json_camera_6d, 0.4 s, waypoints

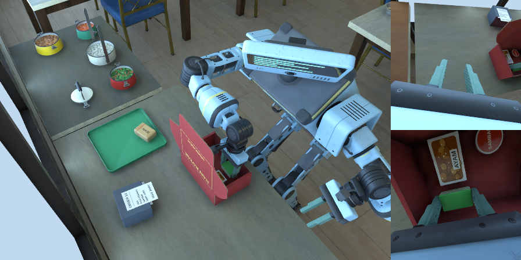R 128 146 1319, -11 69 72, -54 -65 54, 61. L 331 255 1008, -73 55 40, -23 -75 61, 35. Base. Camera 1175, -2 -63 -78
{"right": {"position": [0.128, 0.146, 1.319], "rotation": [-0.835, 0.330, -0.439, -0.539, -0.647, 0.539], "gripper": 0.061}, "left": {"position": [0.331, 0.255, 1.008], "rotation": [-0.640, -0.358, -0.680, -0.230, -0.754, 0.615], "gripper": 0.035}, "base": [0.000, 0.000, 0.000]}

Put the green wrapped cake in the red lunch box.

{"right": {"position": [0.128, 0.163, 1.341], "rotation": [-0.835, 0.331, -0.440, -0.540, -0.647, 0.539], "gripper": 0.071}, "left": {"position": [0.331, 0.254, 1.008], "rotation": [-0.640, -0.359, -0.680, -0.230, -0.754, 0.615], "gripper": 0.035}, "base": [0.000, 0.000, 0.000]}
